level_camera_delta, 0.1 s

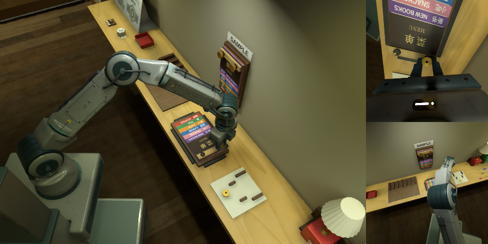R 135 936 616, 0 100 -1, 67 1 74, 24. Base. Camera 984, -1 79 61, 100 1 0

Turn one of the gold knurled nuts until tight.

R500500501500557500476 B500500500
